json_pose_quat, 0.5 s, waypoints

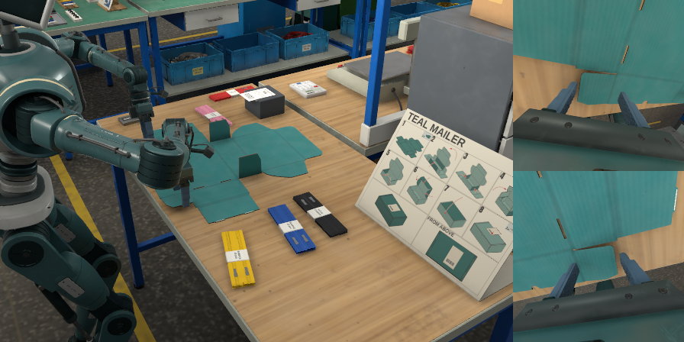R 360 -173 31, -1 5 -100, 1 -100 -5, 75. L 354 177 42, 1 -30 -95, 1 -95 30, 75. Base. Camera 83 -1348 849, 34 78 -53, 91 -41 -1
{"right": {"position": [0.360, -0.173, 0.031], "rotation": [0.025, -1.000, -0.004, 0.006], "gripper": 0.075}, "left": {"position": [0.354, 0.177, 0.042], "rotation": [0.153, 0.988, 0.005, 0.005], "gripper": 0.075}, "base": [0.000, 0.000, 0.000]}

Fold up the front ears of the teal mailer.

{"right": {"position": [0.359, -0.162, 0.017], "rotation": [0.025, -1.000, -0.005, 0.006]}, "left": {"position": [0.355, 0.151, 0.055], "rotation": [0.210, 0.978, 0.004, 0.006]}}
